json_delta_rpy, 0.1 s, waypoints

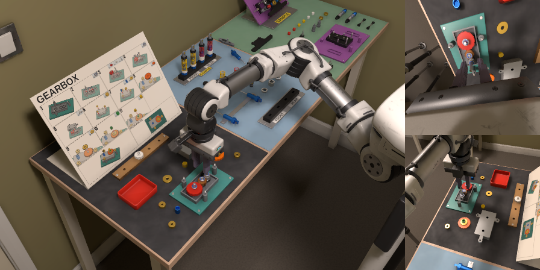R 578 336 85, 1 0 -100, 98 21 0, 24. Camera -7 815 952, 55 -45 -70, -64 -77 0

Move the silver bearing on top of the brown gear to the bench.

{"arm": {"position": {"x": -8.0, "y": 5.0, "z": -35.5}, "rotation": {"roll": 0.1, "pitch": 0.5, "yaw": 0.9}}}
